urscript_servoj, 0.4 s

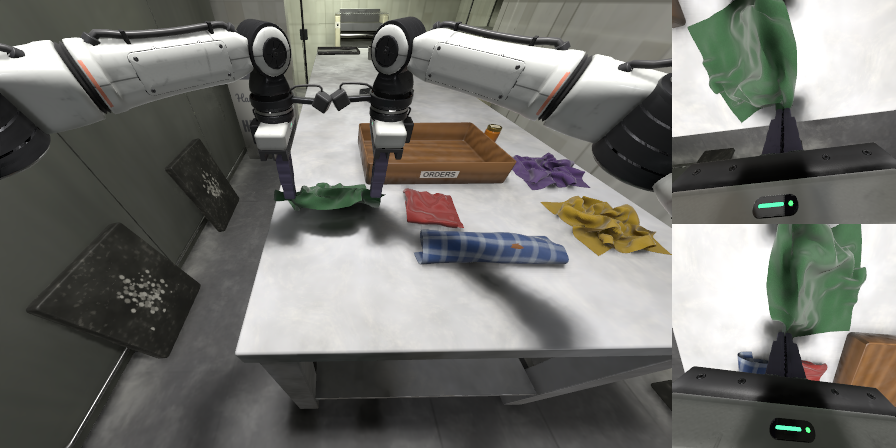R joints 103 16 -92 65 98 -94 -38, 566 -91 124, 5 -1 -100, 100 -5 5, 2. L joints 106 18 -99 68 103 -91 -41, 563 104 122, 5 0 -100, -100 0 -5, 2. Torso joints 397. Base. Head 0 45. Camera 151 0 429, 71 0 -71, 0 -100 0
servoj([1.7916, 0.2721, -1.6126, 1.1412, 1.7145, -1.6490, -0.6549]) # right
rq_move(251) # right
servoj([1.8510, 0.3087, -1.7224, 1.1799, 1.8038, -1.5871, -0.7106]) # left
rq_move(251) # left
set_torso([0.397])
set_base([0.000, 0.000, 0.0000])
set_head([-0.0010, 0.7834])

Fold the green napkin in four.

servoj([1.8487, 0.3538, -1.5695, 1.2903, 1.7381, -1.7015, -0.6104]) # right
rq_move(255) # right
servoj([1.9143, 0.3681, -1.6836, 1.3100, 1.8227, -1.6322, -0.6317]) # left
rq_move(255) # left
set_base([0.000, 0.000, 0.0003])
set_head([-0.0034, 0.7833])
